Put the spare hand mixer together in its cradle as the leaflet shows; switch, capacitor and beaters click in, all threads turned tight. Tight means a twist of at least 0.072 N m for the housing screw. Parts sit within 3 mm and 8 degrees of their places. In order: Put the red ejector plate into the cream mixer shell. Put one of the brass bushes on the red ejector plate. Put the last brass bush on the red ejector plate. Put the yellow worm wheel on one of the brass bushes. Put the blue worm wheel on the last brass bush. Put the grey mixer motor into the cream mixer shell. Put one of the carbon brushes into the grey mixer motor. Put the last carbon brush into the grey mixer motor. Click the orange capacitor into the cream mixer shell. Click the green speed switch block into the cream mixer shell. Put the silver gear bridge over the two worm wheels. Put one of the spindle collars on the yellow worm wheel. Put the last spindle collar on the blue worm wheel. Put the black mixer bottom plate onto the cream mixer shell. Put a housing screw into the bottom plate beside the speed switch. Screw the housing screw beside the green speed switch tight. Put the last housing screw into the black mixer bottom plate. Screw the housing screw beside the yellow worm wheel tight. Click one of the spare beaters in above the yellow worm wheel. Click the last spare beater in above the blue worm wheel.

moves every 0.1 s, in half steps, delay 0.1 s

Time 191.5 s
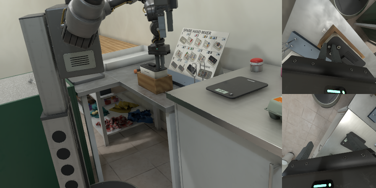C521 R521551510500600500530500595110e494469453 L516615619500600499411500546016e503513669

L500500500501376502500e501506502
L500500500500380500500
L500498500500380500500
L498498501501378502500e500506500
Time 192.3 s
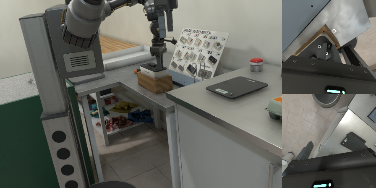C521 R521551510500600500530500595110e494469453 L516615619500600499469499405016e503517671

L500500500501378502500
L500500500501376502500
L500500500500376500500e499506503
L500500500500378500500
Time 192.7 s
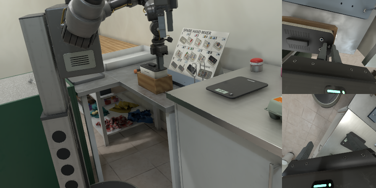C521 R521551510500600500530500595110e494469453 L516615619499600499552500415016e503518672

L500500500501376502500
L500500500501378502500
L500500500501378502500e501504497
L497500499501378502500
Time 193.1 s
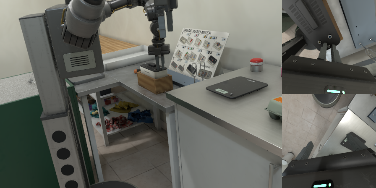C521 R521551510500600500530500595110e494469453 L516615619500600499599500485016e503520672

L499500498500378500500
L500500500500378500500
L501500502501378502500
L500500500501384502484e501504502
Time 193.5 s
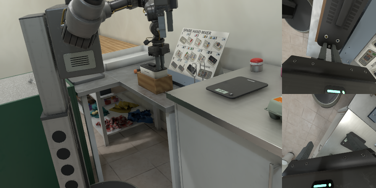C521 R521551510500600500530500595110e494469453 L516615618500600499576501565016e503522673

L500500500500426500500
hold
L500500500500494500500
L498500501500508500500
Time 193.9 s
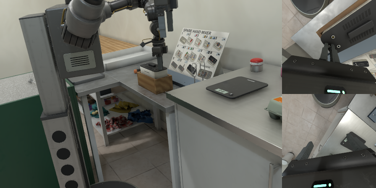C521 R521551510500600500530500595110e494469453 L516615619500600499531501595008e503523673

L498500501500548500500
L500500500500592500500
L500500500500616500500e501488493
L500500500499622498500
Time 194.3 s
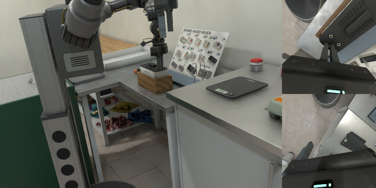C521 R521551510500600500530500595110e494469453 L516615619500600499559501581008e503523673

L500500500499624498500
L500500500499622498500
L500500500499622498500e500488496
L500500500499622498500
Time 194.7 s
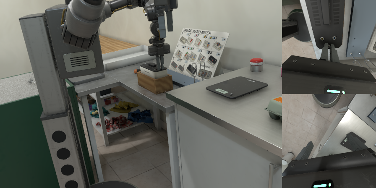C521 R521551510500600500530500595110e494469453 L516615619499600499600501507008e503521673

L500500500501622497500
L500500500499622498500
L500500500499622498500e500486494
L500500500499622498500
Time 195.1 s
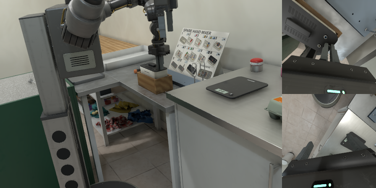C521 R521551510500600500530500595110e494469453 L516616619499600500570500429008e503519672

L502500499499622498500
L502500499499622498500
L502500499499622498500
L502500499499622498500e500486494
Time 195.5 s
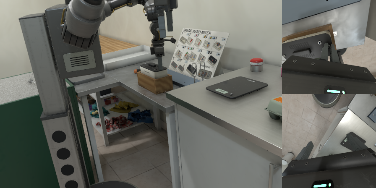C521 R521551510500600500530500595110e494469453 L516616619500600500492500400008e503517671

L502500499500624500500
L502500499500624500500
L501500497497622499500
L501500497497622499500
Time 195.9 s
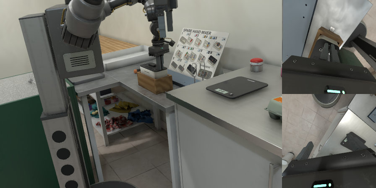C521 R521551510500600500530500595110e494469453 L516616619500600500419500442008e503515669

L501500497497622499500e498488496
L499500498500622500500
L499500498500622500500
L499500498499622498500
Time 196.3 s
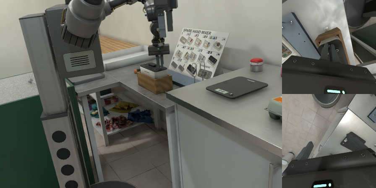C521 R521551510500600500530500595110e494469453 L516616619500600500403500524008e503513669

L499500498497624499500e498490496
L499500498498614501500
L499500498500574500500
hold
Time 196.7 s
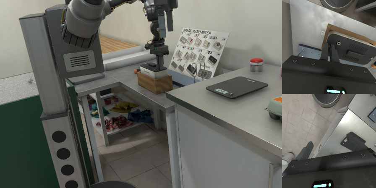C521 R521551510500600500530500595110e494469453 L516616619500600499453500588008e503511668

hold
L499500498500500500500
hold
hold
L499500498500498500510
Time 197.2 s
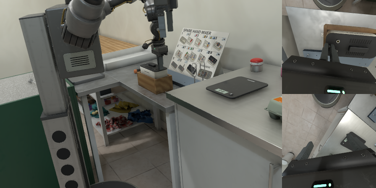C521 R521551510500600500530500595110e494469453 L516616619500600499466500594008e503511668

L499500498500498500508
hold
hold
L501500502500474500500
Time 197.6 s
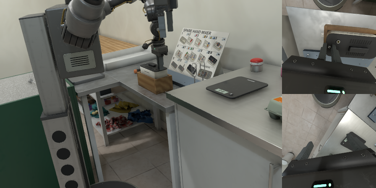C521 R521551510500600500530500595110e494469453 L516616618500600499466500594016e503511667

L499500503500428500500
L500498500500392500500
L500498500500380500500e500506504
L500500500501380502500
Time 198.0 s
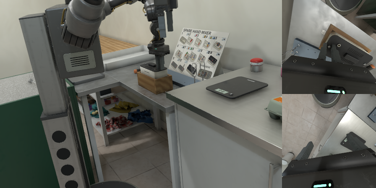C521 R521551510500600500530500595110e494469453 L516615619500600499423500563016e503513669

L498500501501378502500
L500500500500378500500e500508504
L500500500500376500500
L500500500500378500500
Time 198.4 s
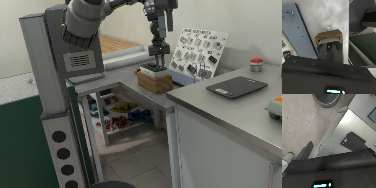C521 R521551510500600500530500595110e494469453 L516616619500600499402500482016e503514669

L498500501500378500500e499508503
L500500500501378502500
L500500500501378502500
L500500500500378500500e501508502
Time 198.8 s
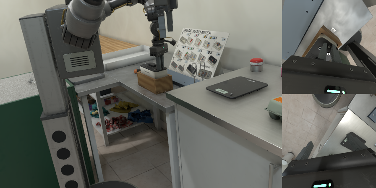C521 R521551510500600500530500595110e494469453 L516615619499600499450499413016e503516670

L500500500500380500500
L500500500500378500500
L500500500501378502500e501508502
L498500501501378502500
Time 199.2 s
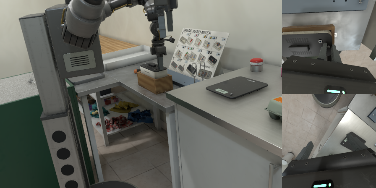C521 R521551510500600500530500595110e494469453 L516616619500600499533499405016e503518671

L499500498501376502500
L499500498500376500500e500506504
L500500500500376500500
L498500501501378502500
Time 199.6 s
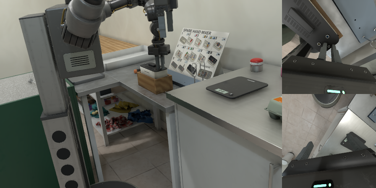C521 R521551510500600500530500595110e494469453 L516616618500600499593500464016e503520672

L500500500501380502500e501506502
L500500500501378502500
L500500500500378500500
L500500500500378500500e500508500
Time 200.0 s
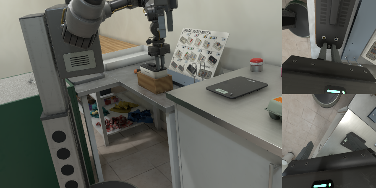C521 R521551510500600500530500595110e494469453 L516616619500600499588501547016e503521672

L500500500501378502500
L500500500501404502484
L500500500500450500500
hold
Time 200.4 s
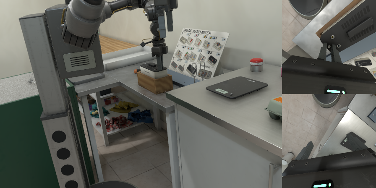C521 R521551510500600500530500595110e494469453 L516616619500600499533501594012e503523673

hold
hold
hold
L500500500500526500500
L500500500500572500500e500488496
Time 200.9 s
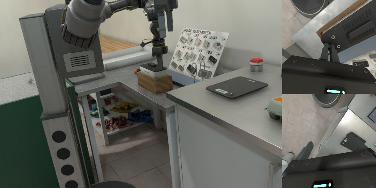C521 R521551510500600500530500595110e494469453 L516616619500600499532501595008e503523673

L500500500500606500500
L500500500500620500500
L500500500499622498500
L500500500499622498500
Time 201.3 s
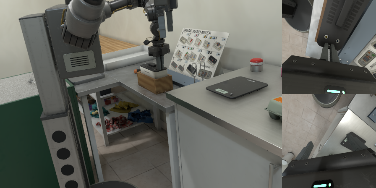C521 R521551510500600500530500595110e494469453 L516616619499600500587501549008e503522672

L500500500499622498500e500488496
L500500500500622500500
L500500500500622500500
L500500500499622498500
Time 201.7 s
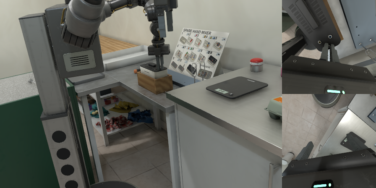C521 R521551510500600500530500595110e494469453 L516616619499600499594500465008e503520672

L500500500499624498500e500488494
L500500500499622498500
L500500500499620498500
L502500499499622498500
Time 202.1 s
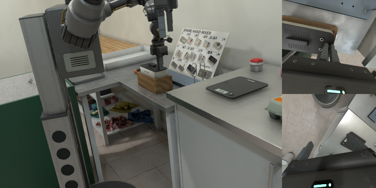C521 R521551510500600500530500595110e494469453 L516616619500600500534500406008e503518671

L502500499499624498500e500488496
L502500499499622498500
L502500499497622499500
L502500499498622501500
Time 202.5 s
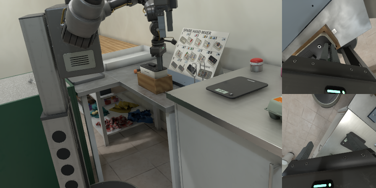C521 R521551510500600500530500595110e494469453 L516616619500600500451500413008e503516670

L502500499500622500500e500490496
L501500497499622498500
L501500497499622498500e500486494
L501500497499624498500
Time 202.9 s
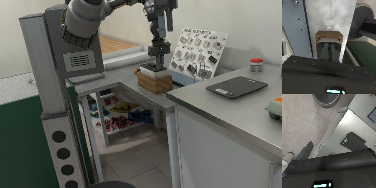C521 R521551510500600500530500595110e494469453 L516616619500600500402500480008e503515670

L499500498500622500500
L499500498500622500500
L499500498498622501500e498488496
L499500498498624501500
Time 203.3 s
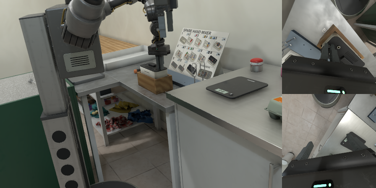C521 R521551510500600500530500595110e494469453 L516616619500600500422500562008e503513669

L499500498500596500500
L499500498499552498500
hold
hold
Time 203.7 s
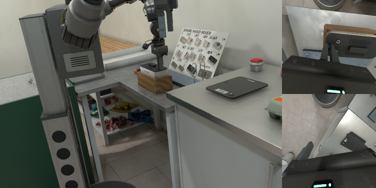C521 R521551510500600500530500595110e494469453 L516616619500600500466500594008e503511668

hold
L499498498500500500510
L499498498500500500508
hold
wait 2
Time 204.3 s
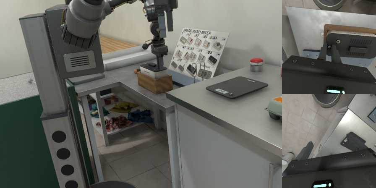C521 R521551510500600500530500595110e494469453 L516616618500600500466500594016e503511667

hold
L501502502500474500500
L500500500500428500500
L500500500500392500500e501506502
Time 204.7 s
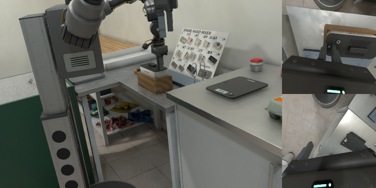C521 R521551510500600500530500595110e494469453 L516616619500600500460500592016e503512668

L498500501498380501500
L498500501499378503500
L498500501501378502500
L500500500501378502500e501506502
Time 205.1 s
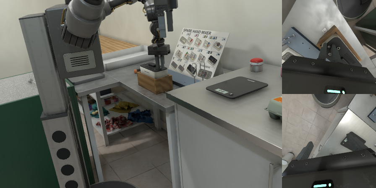C521 R521551510500600500530500595110e494469453 L516616619500600499406500535016e503514669

L500500500500376500500
L500500500500376500500
L500500500502376499500e502508499
L500500500501376502500
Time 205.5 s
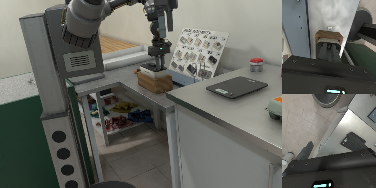C521 R521551510500600500530500595110e494469453 L516616619500600499412499452016e503515670

L500500500501380502500
L500500500500378500500e500508504
L500500500500378500500
L500500500500376500500
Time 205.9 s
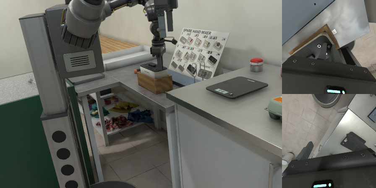C521 R521551510500600500530500595110e494469453 L516616619500600499479499402016e503517671

L500500500501378502500e501506502
L500500500501378502500
L500500500501378502500
L500500500500376500500e500506500
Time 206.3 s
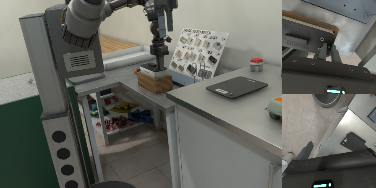C521 R521551510500600500530500595110e494469453 L516616619500600499561500421016e503519672

L500500500500378500500
L498500501501376502500
L498500501501378502500
L500500500501376502500e501506497
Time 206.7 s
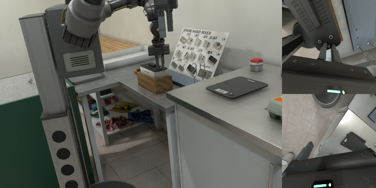C521 R521551510500600500530500595110e494469453 L516616619500600499600500495016e503521672

L500500500500378500500
L500498500500378500500
L500498500501378502500
L500500500501404502484e501504502
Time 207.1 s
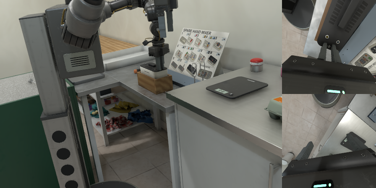C521 R521551510500600500530500595110e494469453 L516616619500600499568501573016e503522673

L500502500500450500500
L499500498500486500500
L499500498500498500500
hold
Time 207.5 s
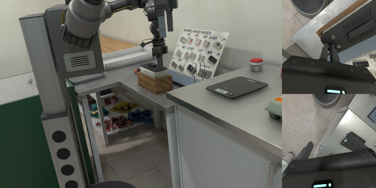C521 R521551510500600500530500595110e494469453 L516616619500600499531501595008e503523673

hold
L500500500500526500500
L500500500500572500500
L500500500500608500500e501490497
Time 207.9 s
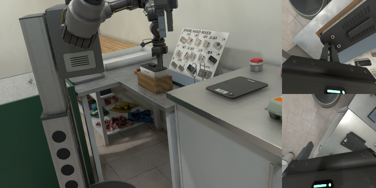C521 R521551510500600500530500595110e494469453 L516616619500600499543501591008e503523673

L500500500499620498500
L500500500499622498500
L500500500499622498500e499492498
L500500500499624498500
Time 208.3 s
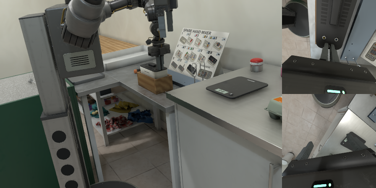C521 R521551510500600500530500595110e494469453 L516616619500600499596501530008e503522673

L500500500499624498500
L500500500499622498500e499488498
L500500500499620498500
L500500500499620498500
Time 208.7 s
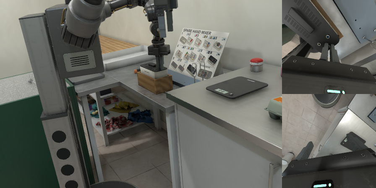C521 R521551510500600500530500595110e494469453 L516616619499600499584500446008e503520672

L500500500499622498500e499490498
L500500500499622498500
L502500499499624498500
L502500499499622498500
